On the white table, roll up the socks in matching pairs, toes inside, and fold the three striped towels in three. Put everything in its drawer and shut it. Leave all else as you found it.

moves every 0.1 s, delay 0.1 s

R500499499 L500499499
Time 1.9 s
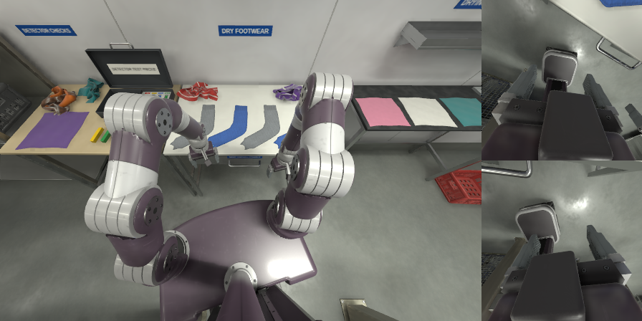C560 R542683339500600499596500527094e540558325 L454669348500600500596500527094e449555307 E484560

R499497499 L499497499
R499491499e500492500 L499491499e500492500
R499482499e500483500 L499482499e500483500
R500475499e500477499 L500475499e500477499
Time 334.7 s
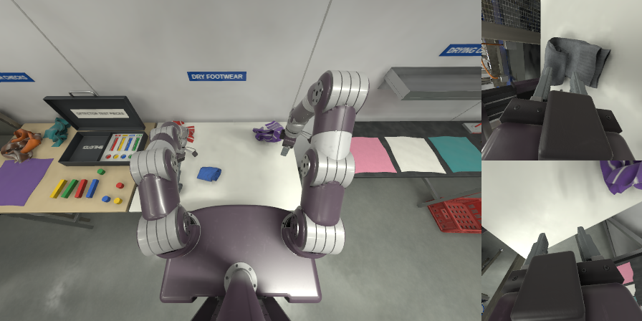C560 R553672367500600500535500594060e548557327 L406693343476566429509574567038e432605336 E500560

L498486495516500498500
L498487493517501499506e499463476
Re500500501 L498488493517501499500e500465474
L498489493516500499505
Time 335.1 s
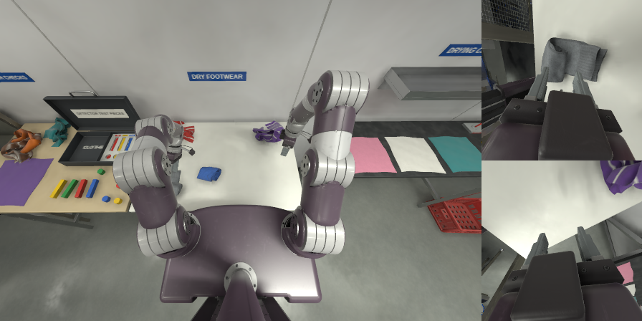C560 R553672367500600500535500594060e548558327 L405689342476582448511556582050e432589327 E500560

L497492492516500498500
L498494492516501498507
L499496492516500498500
L499498492516500497506
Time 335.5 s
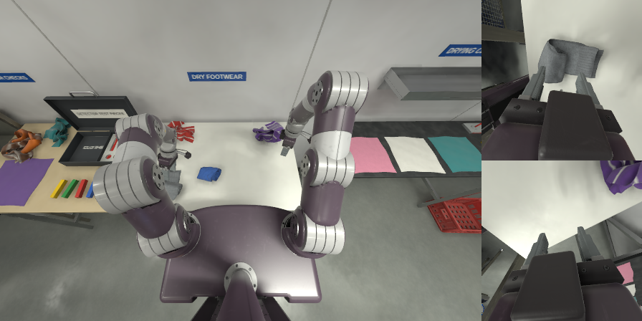C560 R553672367500600500535500594060e548558327 L404686339478592469513534593062e431577316 E500560

L499499492516500496500
L499499493516500496506
L499499493516499497500
L499500493516500497506
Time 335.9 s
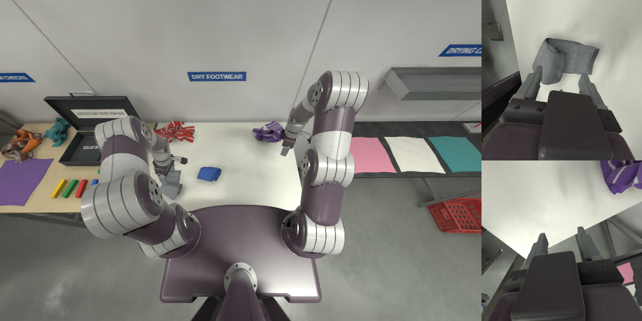C560 R553672368500600500535500594060e548558328 L404686337483598492513511599074e429571306 E500560

Re499500500 L500502493516500496500e492489487
Re499500500 L501502493515500496500e487489495
L500501495510500498500e491492499
Le497497500
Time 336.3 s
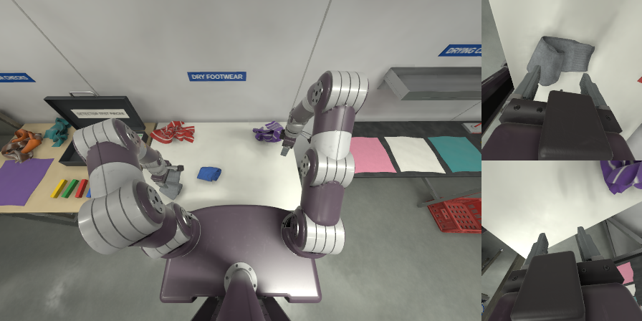C560 R553672368500600500535500594060e548558328 L404687334488598514513488598080e425567303 E500560

hold
hold
hold
hold
hold
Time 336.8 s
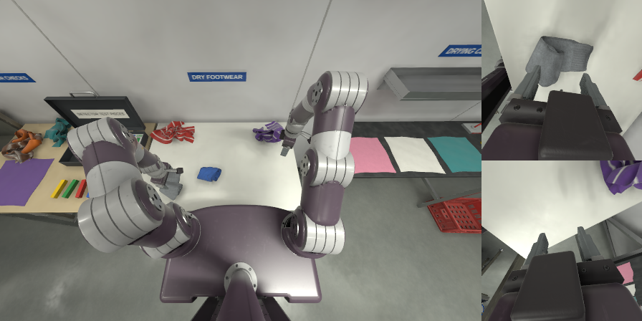C560 R553673368500600500535500594060e548558328 L404687334488598515513487598080e425567302 E500560

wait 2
L493506486502503501497
L486513474504506501493e480506493
L486516473505507501500e479511489
Re499501499 L490517481505507501500e487516486
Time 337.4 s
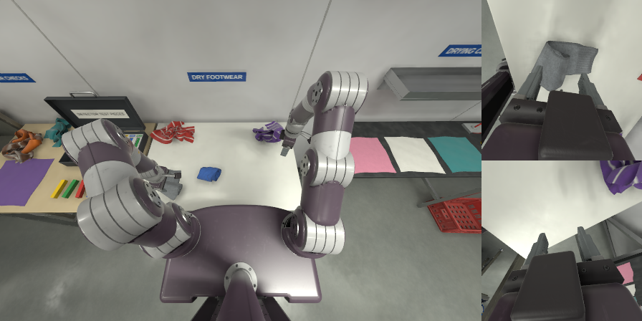C560 R553673368500600500535500594060e548558328 L400691328488597519519483597073e419570300 E500560

Re499501499 L495519489504505501500e494520489
Re499500500 L499519496503502500497e498521494
Re499500500 L501521499503500500500e498523498
L501521500
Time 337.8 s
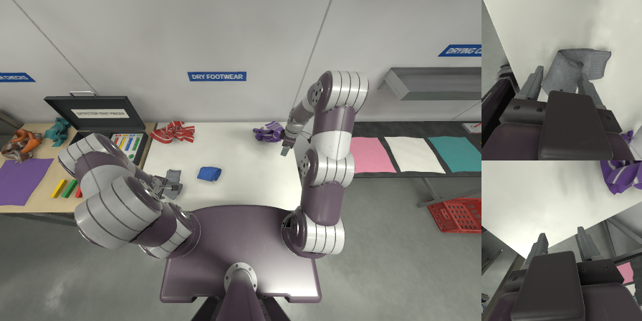C560 R553672368500600500535500594060e548558328 L398699324489596525525478594070e416578298 E500560

L500513500
L500504499501500500500
hold
hold
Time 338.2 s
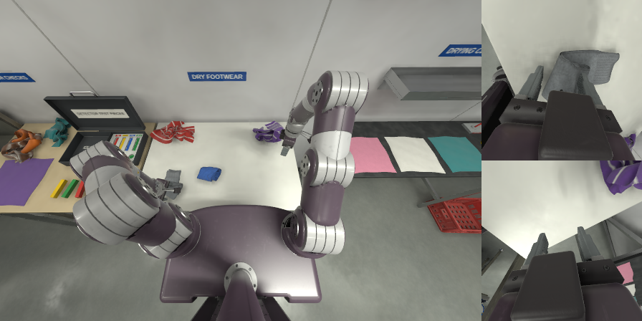C560 R553672368500600500535500594060e548558328 L398704324489596527525476594070e416581298 E500560

hold
L501501501501500500493
L501501503503500499485
L501500503504500499500
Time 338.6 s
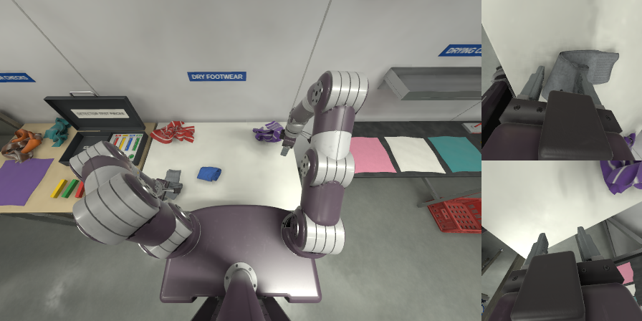C560 R553672368500600500535500594060e548558328 L398704325489596528525476594055e415582298 E500560

L501499503504500499490
L501499503503500499490
L501499503503500499490
L501499503505500499490
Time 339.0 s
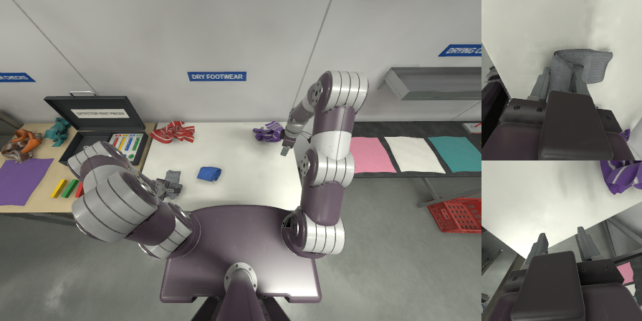C560 R553672368500600500535500594060e548558328 L399704326491594532524471593035e414582298 E500560

L501499503507499499490
L501498503507500499490
L501498503507500498490
L502499503507500498490
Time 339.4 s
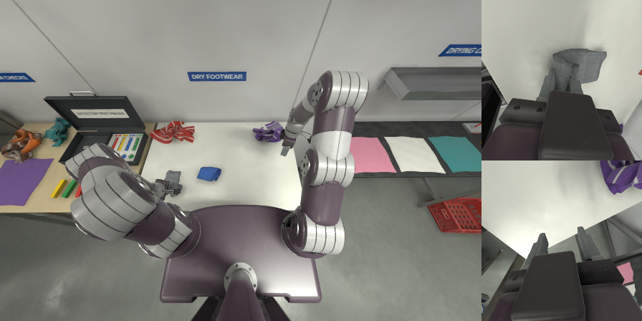C560 R553672368500600500535500594060e548558328 L399703328492591540523462590020e412583297 E500560

L502499502507500498490
L501499501504500499490
L500499500502500500492
L500499500501500500492
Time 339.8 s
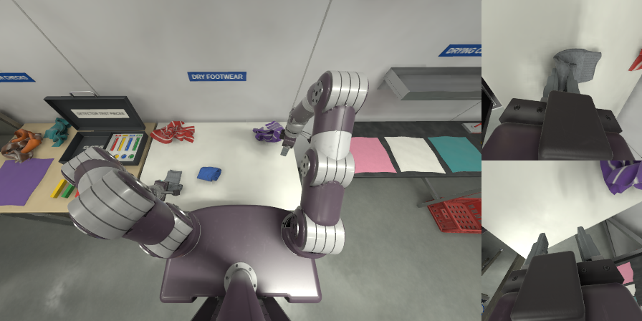C560 R553672368500600500535500594060e548558328 L399703329494588547522455587017e410584296 E500560

L500499500500500500492
hold
L501500499
hold
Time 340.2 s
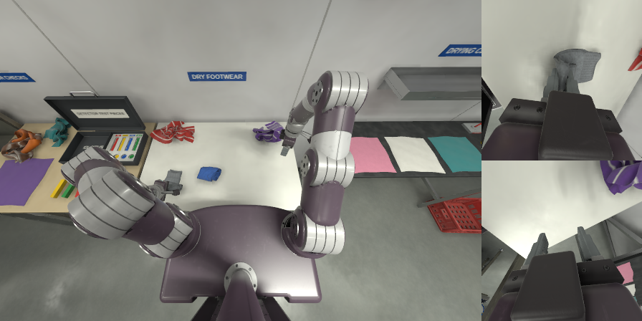C560 R553672368500600500535500594060e548558328 L399703329494588547522456587016e410584296 E500560

hold
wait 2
Le503502497
Re500502499 Le507502494
L500498494498500501500
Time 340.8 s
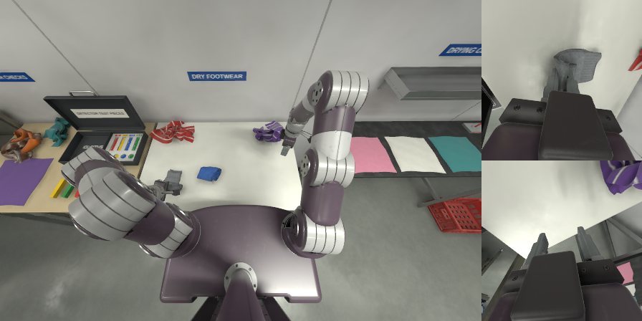C560 R553671368500600500535500594060e548557327 L399702329494588547522456587016e412583294 E500560

L500495487495499502500
L500493484492498503500e508488498
L500493487491498504500e511488500
L500493492490499504500
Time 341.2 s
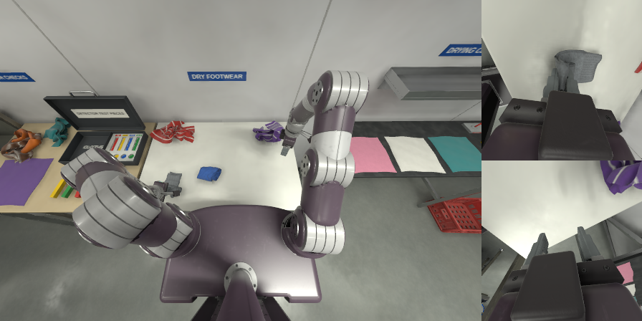C560 R553673368500600500535500594060e548558328 L399702324490592538522465591016e416581293 E500560

L500493498488499504500
L500493501488498503500
L502494503491498502500
L504495502492499501500
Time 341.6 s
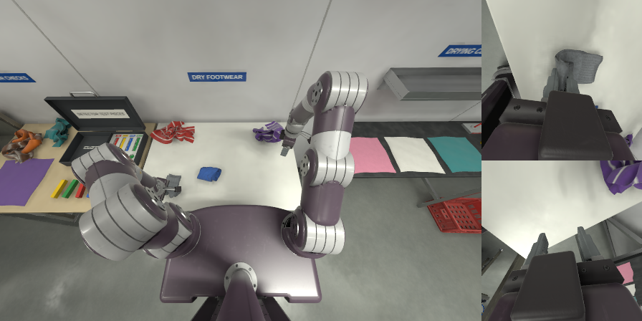C560 R553673368500600500535500594060e548558328 L399699324485596523521481596016e423578294 E500560

L502495502492499502500e510498505
Re500500499 L499494504490499503500e503495516
Re500501499 L498494506487498504500e499494527
Re500500499 L499495507486498504500e498495533
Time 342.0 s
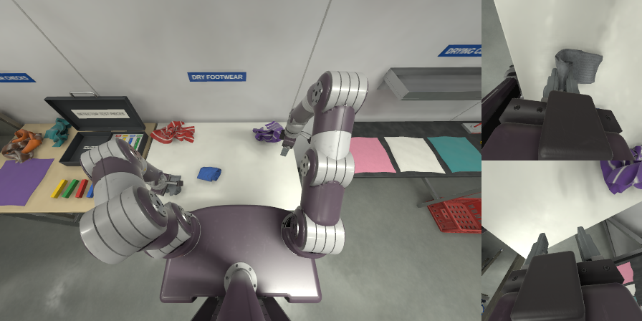C560 R553672368500600500535500594060e548558328 L399697326481598508520496598016e425576300 E500560

L500497506486498503500
L501497506486498503500
L501497506486498503500
L501497506486498503500
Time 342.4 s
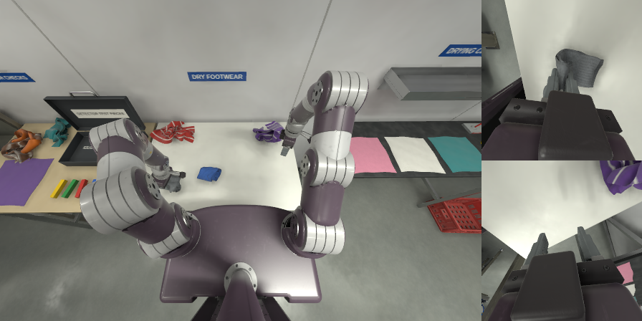C560 R553672368500600500535500594060e548558327 L400695329476596487517517597016e425576313 E500560

L501498506486498502500
L501498508486499502500
L501499508486498503500
L501500508485497503500
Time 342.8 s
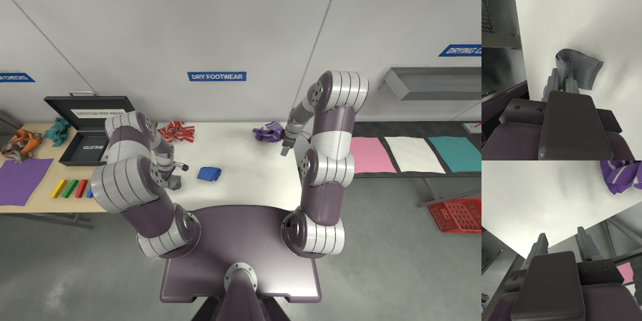C560 R553672368500600500535500594060e548558327 L400695332474591467514537592015e427581322 E500560

L501501509483497502500
L501503509483497501500
L500504509483496501500
L500504509483496502500
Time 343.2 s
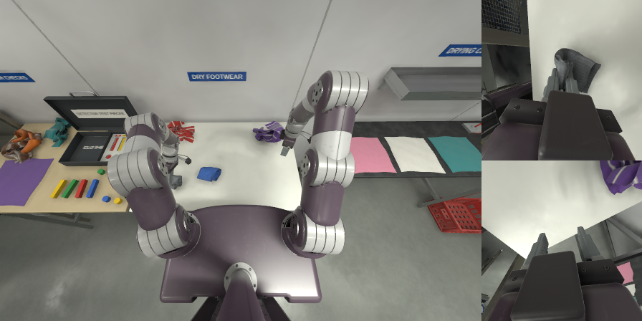C560 R553672367500600500535500594060e548558327 L400696336475579445508559580015e427593332 E500560

L501505510483497502500
L501506509483497501500
L501507509484497501500
L500508509485497501500
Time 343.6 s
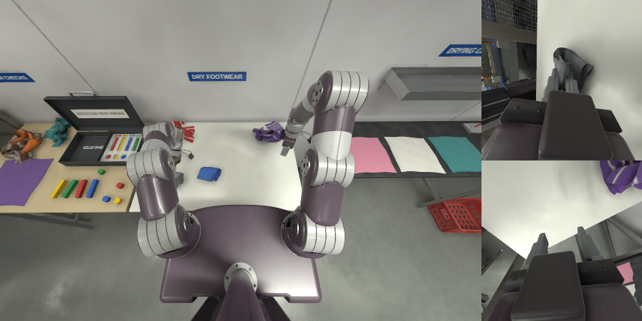C560 R553672367500600500535500594060e548558327 L401698341477563426504577564015e428613339 E500560

L500507507487498501500
L500504502492499501500
L500501499
hold
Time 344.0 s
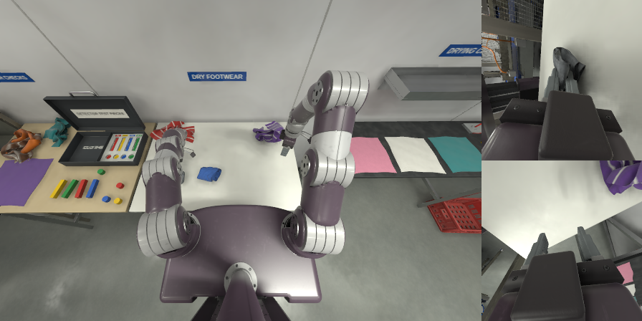C560 R553672367500600500535500594060e548558327 L401701344479553418502584554015e428628339 E500560

L500499498500500500500
hold
L500499499
L500499499500500500506
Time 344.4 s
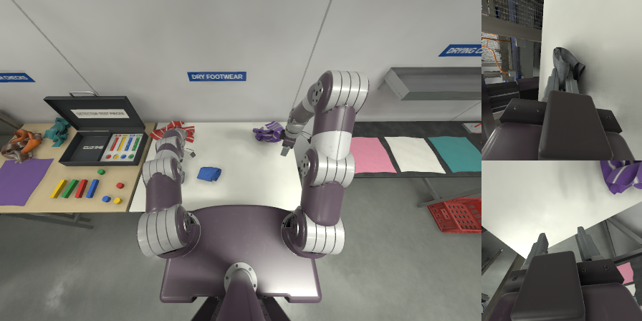C560 R553672367500600500535500594060e548558327 L401701344479553418502584554015e428628339 E500560

L501499499501500500500
L501499499501500500510
L500499500502500500507
L500500502502500500508
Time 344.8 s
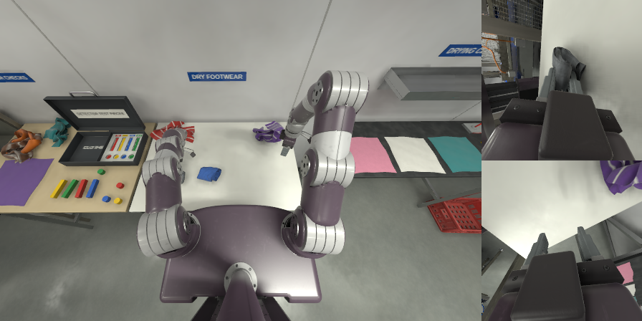C560 R553672367500600500535500594060e548558327 L401701344479554419502583555026e428627339 E500560

L500500503502500500500
L501499505503500500508
L503496512506500500500
L505492519509500499506
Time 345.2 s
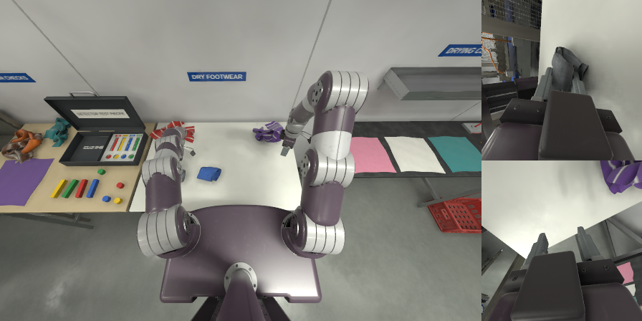C560 R553672368500600500535500594060e548558328 L402699348479559422502580560042e428625340 E500560

L506486521510500499500
L505482517511500500504
L503482509513500500500
L501482502514501500505
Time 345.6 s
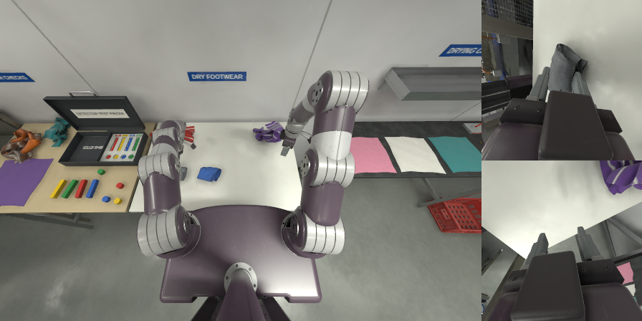C560 R553672367500600500535500594060e548558327 L403694354479570432503570571047e429612340 E500560

L500483499515501500500
L499484498515500500504
L498484497515500500500
L497484495515501500505
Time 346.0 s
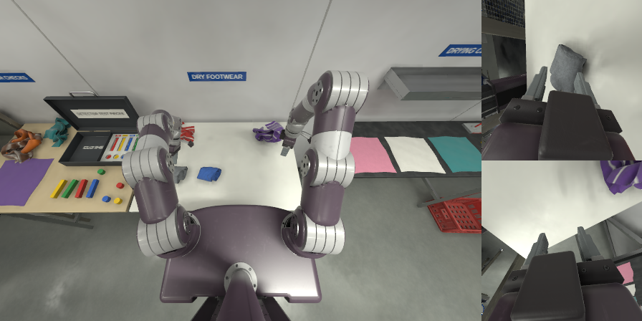C560 R553672367500600500535500594060e548558327 L403687354478583449503553585056e429592335 E500560

L496484493514501500500e500465478
L496486492512500500500e500472479
L498491495507500500500e500485487
hold
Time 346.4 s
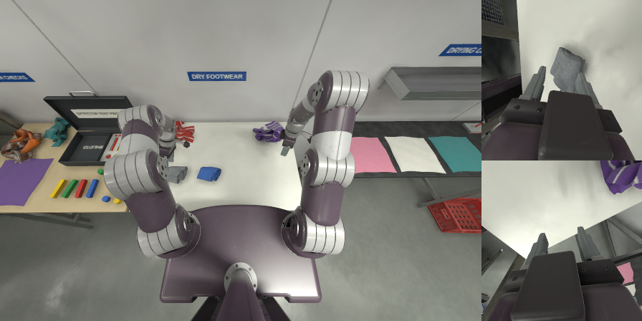C560 R553672368500600500535500594060e548558328 L401682351477590464504538592061e429580328 E500560

hold
hold
hold
hold
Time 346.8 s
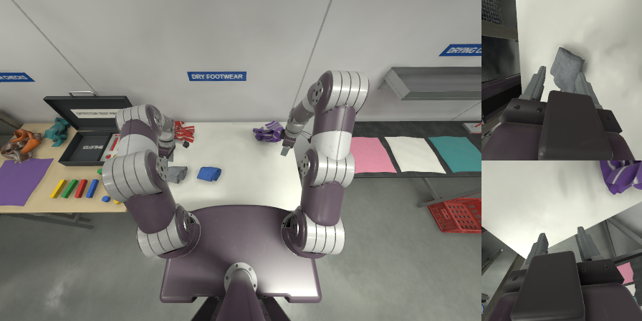C560 R553672367500600500535500594060e548557327 L401682351477590464504538592061e429580327 E500560

hold
B501499500
B502498500
B502497500
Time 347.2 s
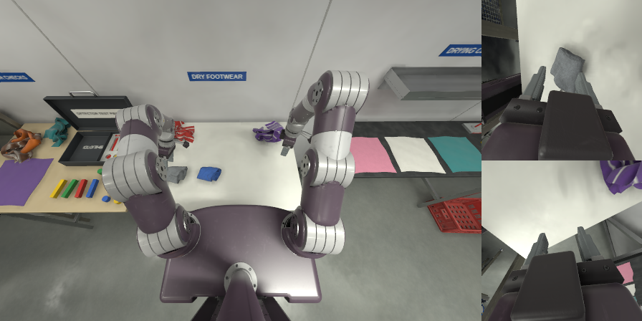C560 R553672368500600500535500594060e549557327 L401682351477590464504538592061e429580327 E500560

B503496500
B504496500
B504495500
B505494500
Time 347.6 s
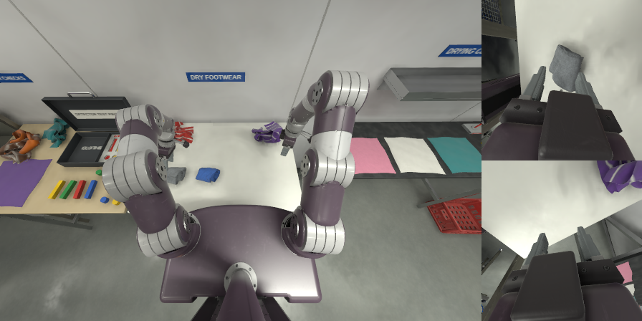C560 R553672367500600500535500594060e548557327 L401682351477590464504538592061e429580327 E500560

B505493500
B506493500
B506493500
B507492500
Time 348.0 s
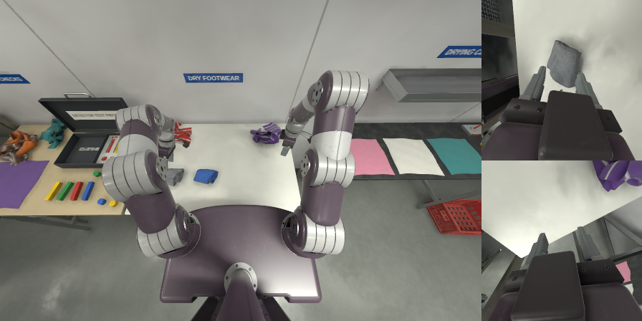C560 R553672368500600500535500594060e548557327 L401682351477590464504538592061e429580327 E500560

B507492500
B507492500
B507492500
B507491500
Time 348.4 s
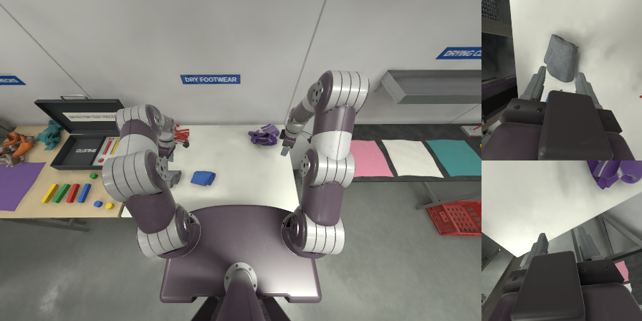C560 R553672367500600500535500594060e548557327 L401682351477590464504538592061e429580327 E500560

B507491500
B507492500
B506493500
B506493500
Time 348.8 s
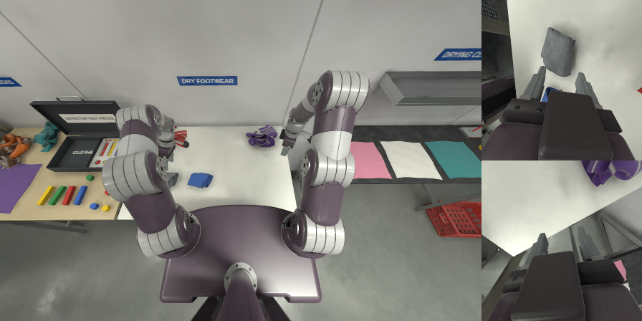C560 R552672367500600500535500594060e548557327 L401682351477590464504538592061e429580327 E500560

B506493500
B506493500
L501499499 B505494500
B504495500
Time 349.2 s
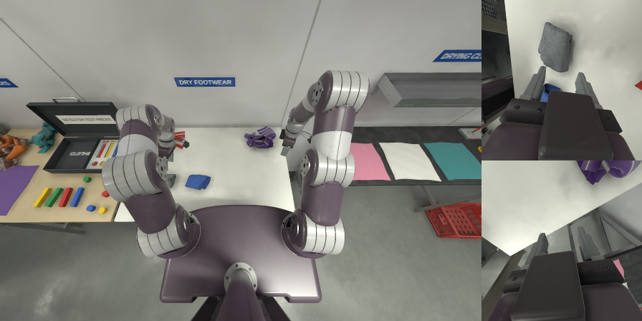C560 R553672367500600500535500594060e548557327 L401682351477590464504538592061e429580327 E500560

B503496500
B503496500
hold
B501498500
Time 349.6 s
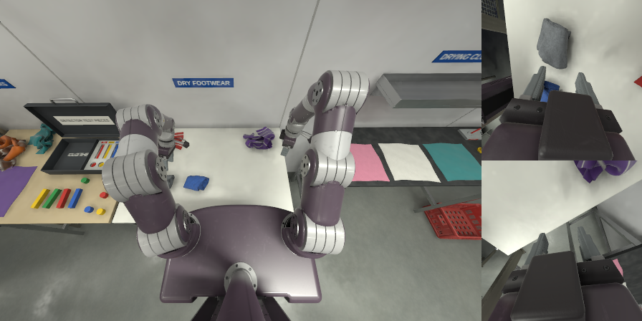C560 R553672367500600500535500594060e548557327 L401682351477590464504538592061e429580327 E500560

hold
hold
hold
hold
hold
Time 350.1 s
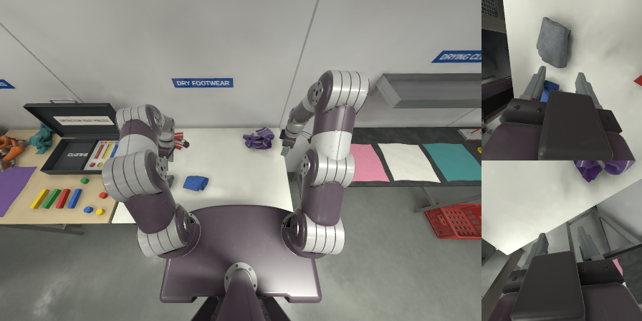C560 R553672367500600500535500594060e548557327 L401682351477590464504538592061e429580327 E500560

hold
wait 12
R496502502503504505496
R493505506507508509493
R492507507509510511500
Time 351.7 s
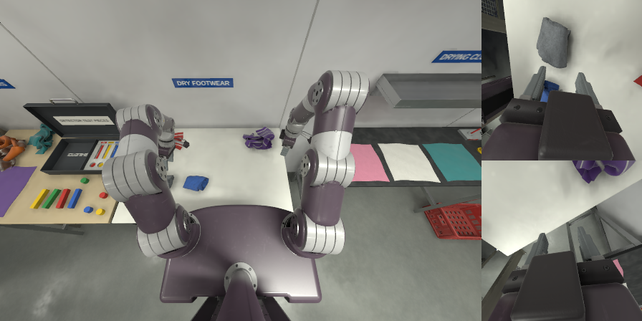C560 R551673368496600503539499592053e550558327 L401682351477590464504538592061e429580327 E500560

R492507507509510511496
R492506508508510511500
R492506507508510511497
R492506507509510511500
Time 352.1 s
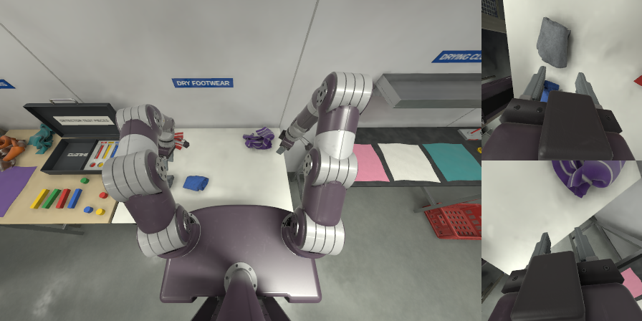C560 R547676372482597517552495585046e553560328 L401682351477590464504538592061e429580327 E500560

R492506507509509511496
R491507507509509511500
R491507508509510511497
R492506508509510511500
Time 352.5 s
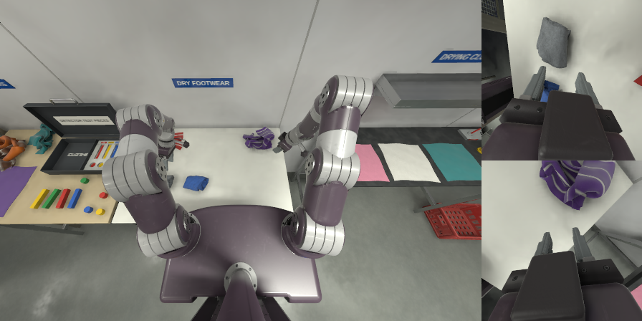C560 R543679375471590531565494576039e555564330 L401682351477590464504538592061e429580327 E500560

R492506508509510511496
R492506508509510511500
R492506508509510511497
R492506508509510511500
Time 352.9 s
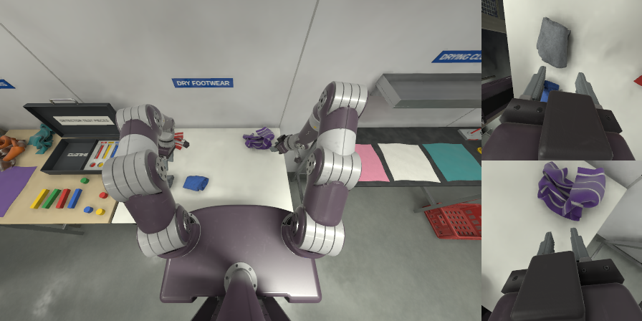C560 R540682379463580547576496565032e557570333 L401682351477590464504538592061e429580327 E500560

R492506507509510511500
R495503503506506507500
R498500500
hold
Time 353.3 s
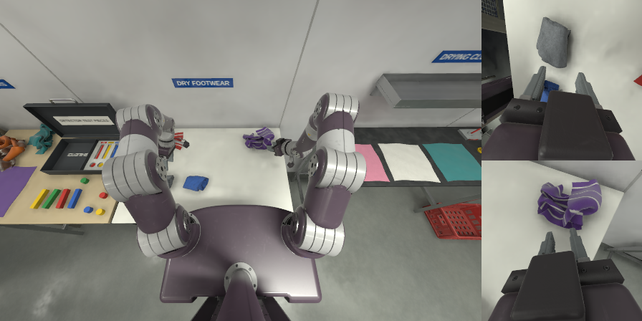C560 R537684382460571558582500557032e557576332 L401682351477590464504538592061e429580327 E500560

hold
R495514509500500500497
R490527518
R488529520
